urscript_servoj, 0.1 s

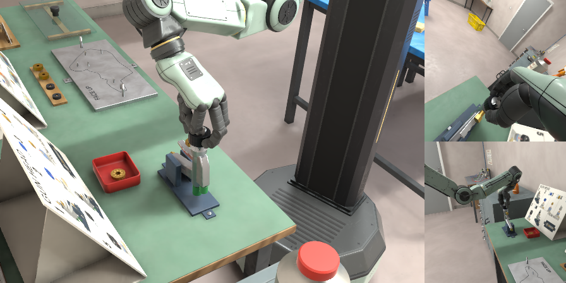R joints 10 42 66 39 -109 -85, 691 10 185, 0 1 -100, 4 100 1, 36, tips 20 26 148, 31 80 150, 9 82 149, -14 51 67. Torso joints 684. Base. Camera 1302 503 747, -64 -48 -60, -63 77 5
servoj([0.1816, 0.7339, 1.1577, 0.6891, -1.9087, -1.4818])
rq_move(176)
set_thumb([0.020, 0.026, 0.148])
set_index([0.031, 0.080, 0.150])
set_middle([0.009, 0.082, 0.149])
set_ring([-0.014, 0.051, 0.067])
set_torso([0.684])
set_base([0.000, 0.000, 0.0000])

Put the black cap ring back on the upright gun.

servoj([0.1816, 0.7330, 1.1533, 0.6879, -1.9050, -1.4850])
rq_move(210)
set_thumb([0.022, 0.046, 0.144])
set_index([0.029, 0.068, 0.146])
set_middle([0.009, 0.076, 0.148])
set_ring([-0.014, 0.051, 0.068])
set_base([0.000, 0.000, -0.0003])
